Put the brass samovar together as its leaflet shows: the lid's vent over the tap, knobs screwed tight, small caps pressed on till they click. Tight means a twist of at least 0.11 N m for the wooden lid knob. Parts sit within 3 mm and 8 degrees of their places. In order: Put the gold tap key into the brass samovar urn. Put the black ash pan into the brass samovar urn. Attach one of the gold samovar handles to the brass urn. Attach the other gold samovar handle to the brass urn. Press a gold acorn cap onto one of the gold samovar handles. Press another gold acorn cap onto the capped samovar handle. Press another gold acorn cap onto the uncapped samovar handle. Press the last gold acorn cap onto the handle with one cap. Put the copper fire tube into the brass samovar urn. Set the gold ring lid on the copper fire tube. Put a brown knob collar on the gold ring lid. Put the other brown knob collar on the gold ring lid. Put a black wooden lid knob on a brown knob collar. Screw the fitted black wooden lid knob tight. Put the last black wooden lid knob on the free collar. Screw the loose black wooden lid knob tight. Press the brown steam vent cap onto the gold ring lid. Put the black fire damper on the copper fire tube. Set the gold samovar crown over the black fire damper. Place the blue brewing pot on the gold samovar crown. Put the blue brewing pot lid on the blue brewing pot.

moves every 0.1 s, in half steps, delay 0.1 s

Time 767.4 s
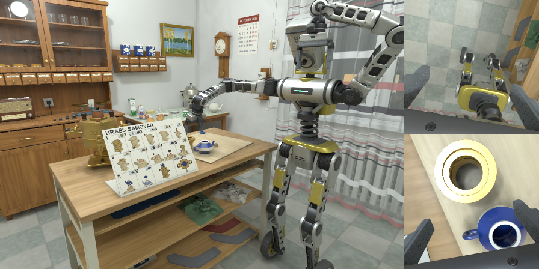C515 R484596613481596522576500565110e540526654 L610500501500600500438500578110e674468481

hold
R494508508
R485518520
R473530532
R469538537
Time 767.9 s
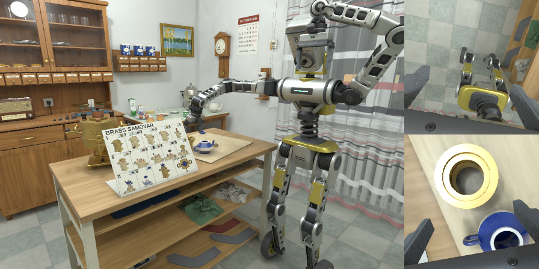C515 R482598616481596522576500565110e540526655 L610500501500600500438500578110e674468481

R475542528e494504493
R483544519e490502487
R491542511
R494538508
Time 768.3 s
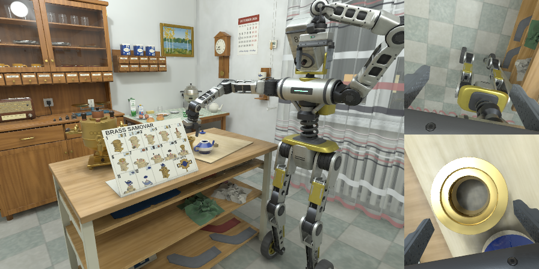C515 R477607621481596522576500565110e539528653 L610500501500600500438500578110e674468481

R490522513
R484508517
R483502519
R487500516
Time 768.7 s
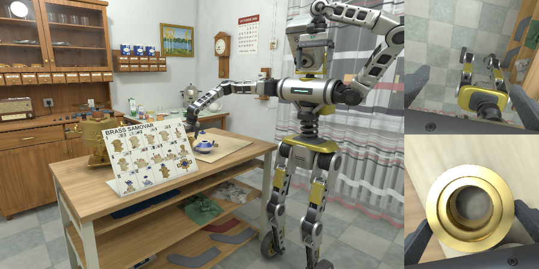C515 R475611624481596522576500565110e538529651 L610500501500600500438500578110e674468481

R491498511
hold
hold
R500500500500500500460
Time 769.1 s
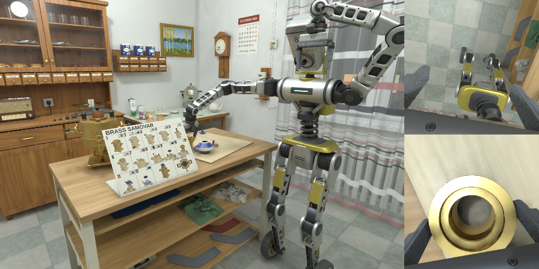C515 R473611626481596522576500565110e538529651 L610500501500600500438500578110e674468481

R500500500500500500460
R500500500500500500460
R500500500500500500490
R500500500500500500490
R500500500500500500490
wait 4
R500484500
R500464500
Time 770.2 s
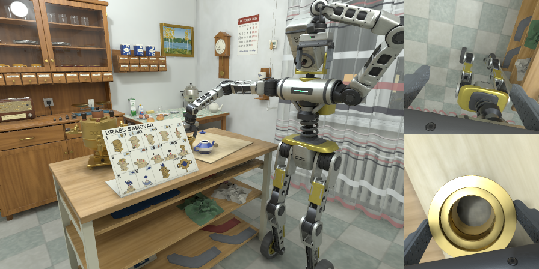C515 R473611626481596522576500565107e538529651 L610500501500600500438500578110e674468481

R497434501
R497412503
R492398503500498500500
R489392510500494500500
